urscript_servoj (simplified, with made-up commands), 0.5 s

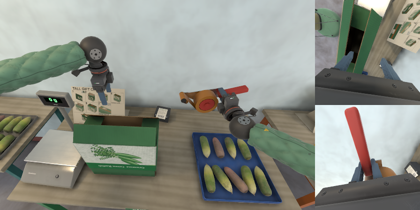R joints 112 80 -120 117 -14 -37 1, 834 -521 510, 100 0 0, 0 -27 -96, 22. L joints 98 26 -85 90 96 -98 -26, 828 12 507, 1 0 -100, 100 0 1, 80. Torso joints 764. Base. Camera 316 -183 915, 73 -5 -68, -5 -100 2
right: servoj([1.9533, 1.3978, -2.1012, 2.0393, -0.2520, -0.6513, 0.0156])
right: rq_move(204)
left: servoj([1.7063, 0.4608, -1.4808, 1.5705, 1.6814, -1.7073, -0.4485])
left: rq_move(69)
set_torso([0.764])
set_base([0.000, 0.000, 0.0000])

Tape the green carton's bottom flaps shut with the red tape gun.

right: servoj([1.9398, 1.3975, -2.0986, 2.0161, -0.2708, -0.6329, 0.0493])
right: rq_move(255)
left: servoj([1.7048, 0.4371, -1.4867, 1.5448, 1.6783, -1.7095, -0.4515])
set_base([-0.034, 0.118, -0.0903])
